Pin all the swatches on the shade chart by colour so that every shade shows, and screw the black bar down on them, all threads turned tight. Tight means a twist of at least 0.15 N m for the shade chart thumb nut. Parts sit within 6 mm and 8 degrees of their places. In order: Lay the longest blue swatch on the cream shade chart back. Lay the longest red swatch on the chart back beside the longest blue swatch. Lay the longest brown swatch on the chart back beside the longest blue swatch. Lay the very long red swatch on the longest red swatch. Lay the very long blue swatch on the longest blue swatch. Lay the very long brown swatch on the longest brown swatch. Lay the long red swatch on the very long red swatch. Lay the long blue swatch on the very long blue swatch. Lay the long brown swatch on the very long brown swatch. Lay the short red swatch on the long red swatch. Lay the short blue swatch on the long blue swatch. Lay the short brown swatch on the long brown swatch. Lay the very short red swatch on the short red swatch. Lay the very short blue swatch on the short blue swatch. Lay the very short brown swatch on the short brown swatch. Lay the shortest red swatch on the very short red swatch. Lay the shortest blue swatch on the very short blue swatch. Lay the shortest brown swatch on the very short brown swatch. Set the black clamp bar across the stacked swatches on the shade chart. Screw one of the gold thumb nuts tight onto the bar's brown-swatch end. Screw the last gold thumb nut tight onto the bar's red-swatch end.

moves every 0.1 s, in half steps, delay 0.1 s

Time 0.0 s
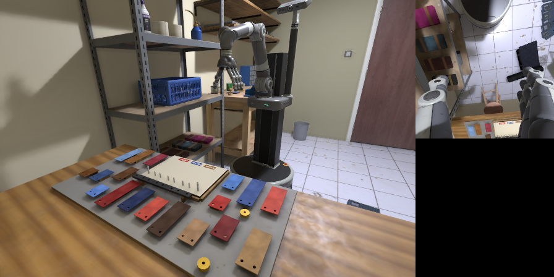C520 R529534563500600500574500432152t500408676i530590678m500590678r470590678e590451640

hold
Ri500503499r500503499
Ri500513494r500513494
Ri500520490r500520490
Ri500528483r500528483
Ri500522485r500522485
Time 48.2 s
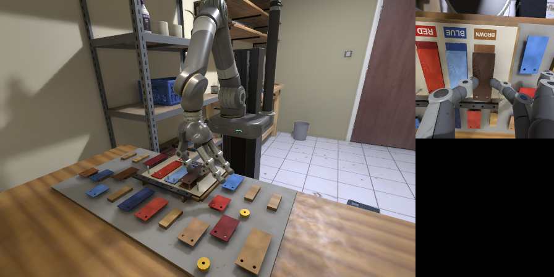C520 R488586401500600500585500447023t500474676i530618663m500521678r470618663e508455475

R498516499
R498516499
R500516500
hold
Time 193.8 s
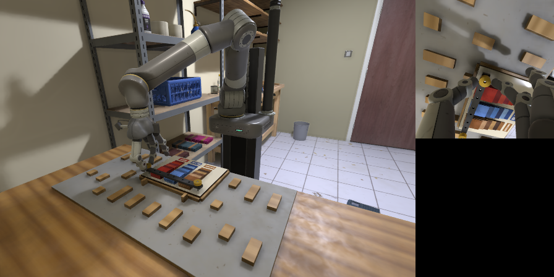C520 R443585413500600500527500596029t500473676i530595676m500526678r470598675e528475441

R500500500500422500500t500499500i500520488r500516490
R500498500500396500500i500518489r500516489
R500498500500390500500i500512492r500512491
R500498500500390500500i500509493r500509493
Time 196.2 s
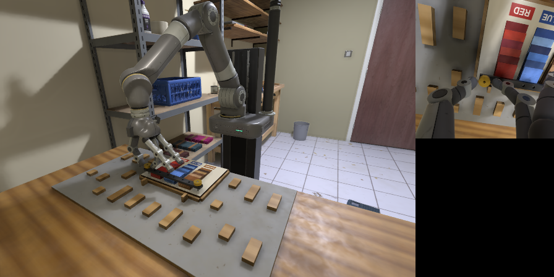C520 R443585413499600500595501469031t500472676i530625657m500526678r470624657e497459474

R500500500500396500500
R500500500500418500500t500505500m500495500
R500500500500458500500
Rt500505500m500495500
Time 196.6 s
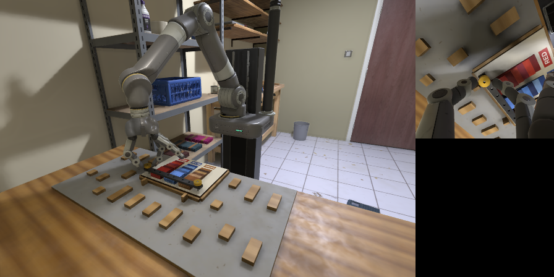C520 R443585414500600500591500541030t500472676i530625657m500525678r470624657e493460477

R500498500t500505500m500495500
Rt500502499m500497499r500500501
Rt500505498i500497502m500492497r500497503
Rt500507497i500493506m500488495r500493506
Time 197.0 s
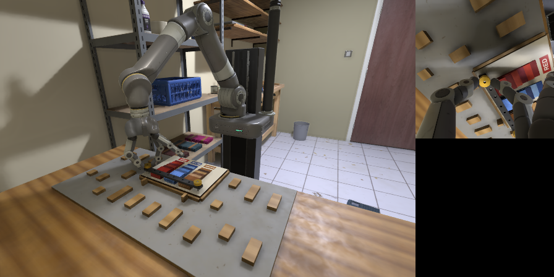C520 R443585414500600500589500545023t500476676i530625657m500522679r470625657e493460478

R500500500500520500500t500508497i500493506r500493506
R500500500500562500500t500508497i500492506m500488496r500492506
R502498501500594500500i500492506r500492506
R502498501500606500500i500492506r500492506
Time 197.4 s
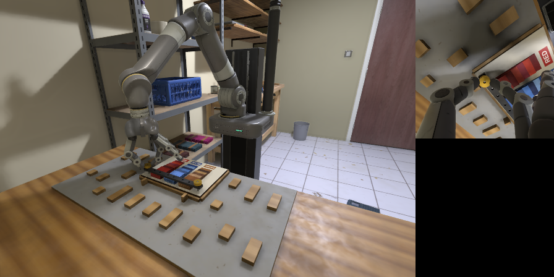C520 R443585414500600500597500525021t500477676i530617663m500521678r470617663e494460477

R500500500500606500500i500492505r500492505
R501500498500608500500i500492505r500492505
R501498498500608500500i500493504r500492505
R500498500500608500500i500492504r500492505e525500478
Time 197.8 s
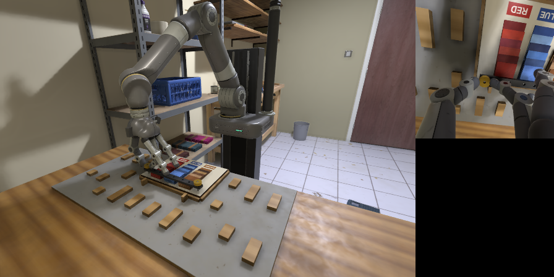C520 R443585413500600500584500446021t500477676i530607670m500520678r470607670e498460473

R500500500500608500500r500492504
R500500500500608500500i500494503r500495502
R500498500500606500500i500494503r500497501
R500498500500608500500r500496501
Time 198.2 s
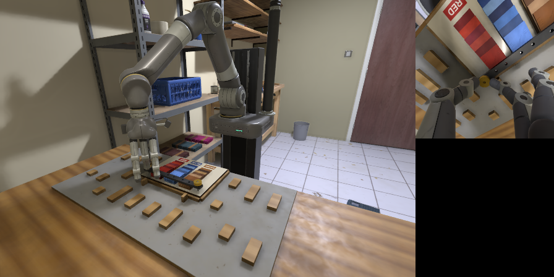C520 R442585413500600500517500402020t500477676i530599674m500520678r470598675e502460469

R500500500500608500500
R500500500500608500500
R500498500500608500500
R500498500499606502500
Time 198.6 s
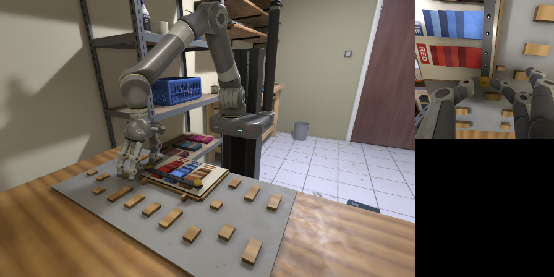C520 R442585413500600500439500421020t500477676i530595676m500520678r470594676e507461465

R500500500499606502500e529508474
R500500500500608500500
R500500500500608500500
R499498502500608500500
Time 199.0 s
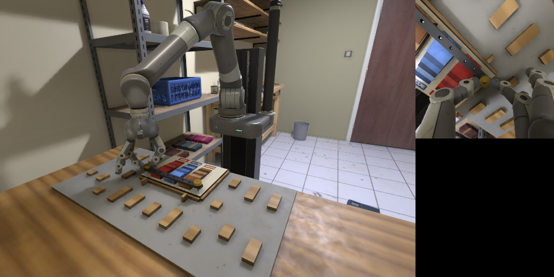C520 R442585413500600500400500490020t500477676i530595676m500520678r470594676e512463459

R499500502500608500500
R500500500500608500500
R502500501500608500500
R502500501500608500500e537526462
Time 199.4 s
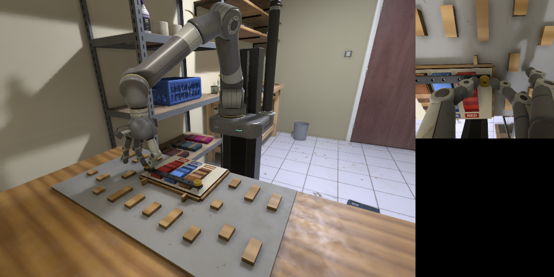C520 R442585414500600500426500567020t500477676i530595676m500520678r470594676e518466453

R502500501500608500500
R502500501500608500500
R502500501500590500500t500505499m500493498
R500500500502548501500t500501500m500499500
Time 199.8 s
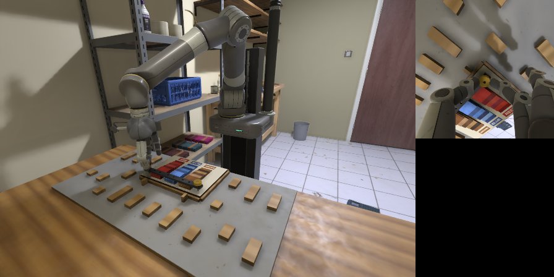C520 R442585414500600500500500600020t500477675i530595676m500520678r470594676e526472445

Rt500499500m500501500
R500500500500500500500t500498500m500502500
Rt500496500m500503500
Rm500503500
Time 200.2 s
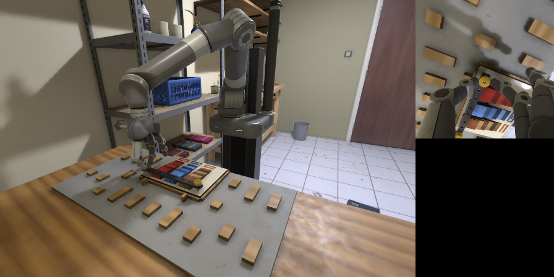C520 R442585414500600500521500598024t500475676i530595676m500522678r470594676e528475442

Ri500507497m500503500r500507497
Ri500517491r500515492
R500498500500482500500i500518489r500522488
R500500500500440500500i500515490r500519488
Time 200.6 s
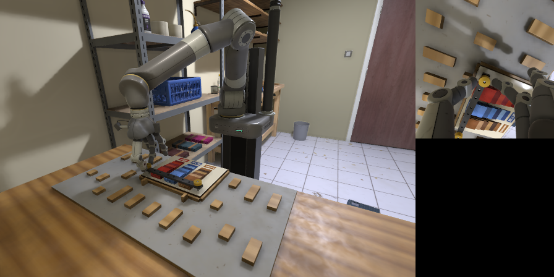C520 R442585414500600500521500598030t500472676i530602673m500526678r470600673e528474442

R499500502500406500500i500513490r500515489
R499498502500394500500i500511491r500509493
R498498499500392500500r500506495
R498500499500392500500i500505496
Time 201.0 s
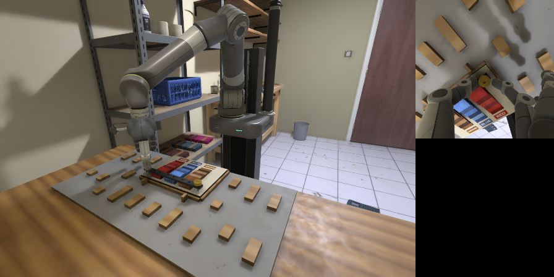C520 R442585414500600500461500592031t500472676i530620661m500526678r470622660e522469449

R498500499500392500500
R500498500500392500500r500501499
R500498500500392500500
R500500500500392500500
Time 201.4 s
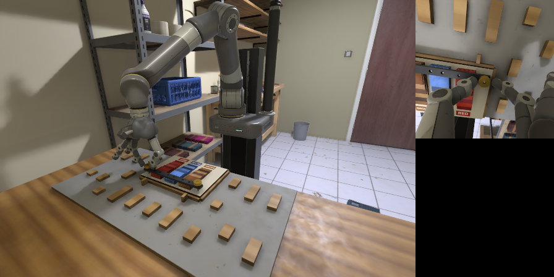C520 R442585414500600500406500533031t500472676i530625657m500526678r470624657e515464456

R500500500500394500500
R500500500500394500500
R500500500500394500500e481494518
R500500500501392498500
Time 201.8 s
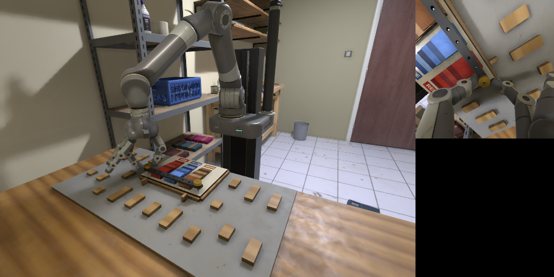C520 R442585413499600500412499453031t500472676i530625657m500526678r470625657e509461463

R503500499503392499500
R500500500500394500500
R500500500500394500500
R500500500500392500500
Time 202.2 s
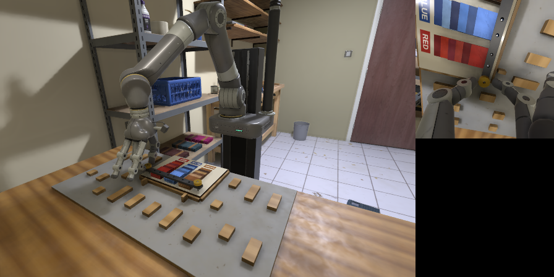C520 R442585413500600500475500403031t500472676i530625657m500526678r470625657e504460467

R500500500500392500500
R501498503500394500500
R502498501500392500500
R500500500500392500500
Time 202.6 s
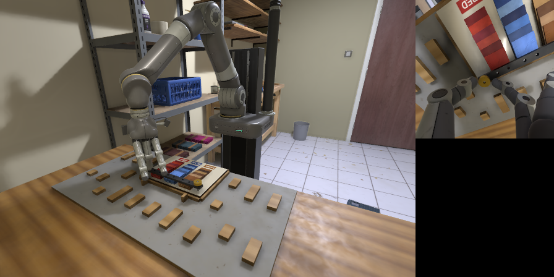C520 R443585413500600500555500416031t500472676i530625657m500526678r470625657e500460471

R500502500500392500500
R499500502500394500500
R499500502500394500500e486500511
R500500500502392501500
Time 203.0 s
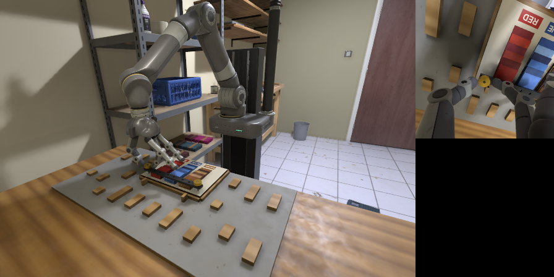C520 R443585414500600500599500484031t500472676i530625657m500526678r470625657e496459475

R502500501502410501500t500505500m500494500
R500500500500452500500
Rt500505500m500494500
Rt500501500m500499500
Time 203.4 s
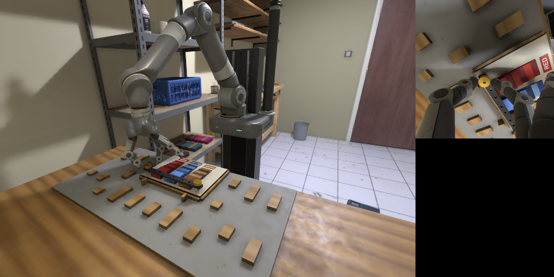C520 R443585414499600500589501545025t500474676i530625657m500522678r470625657e493460478

Rt500503499i500499501m500494498r500498501
Rt500506498i500496504m500490496r500493506
Rt500508497i500492507m500487495r500493506
R500500500500516500500i500491507r500492506
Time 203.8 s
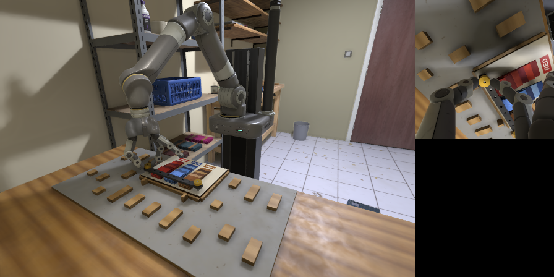C520 R443585414500600500589500545022t500475676i530624658m500521678r470622659e493460478

R500500500500556500500i500492507m500487496r500492506
R501500498500590500500i500492506r500492506
R501500498500604500500i500492505r500492505
R500500500500604500500t500508498i500492505r500492505
